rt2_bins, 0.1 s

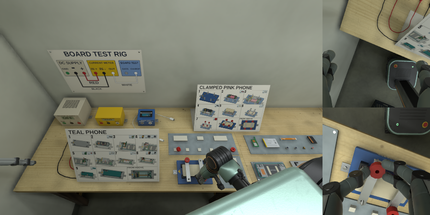R 261 -299 60, 0 0 -100, -6 100 0, 17, tips 0 -18 145, 12 17 146, -12 17 146. L 466 409 309, 17 0 -98, 0 -100 0, 126, tips 0 75 145, 12 -74 147, -12 -74 147. Base. Head -20 49. Camera 125 -25 833, 62 -22 -76, -34 -94 0

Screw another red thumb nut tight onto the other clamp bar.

0 128 128 128 128 128 84 250 128 128 128 128 128 128 128 128 128 128 128 128 128 128 128 0 128 128 128 128 128 128 128 128 128 128 128 128 128 128
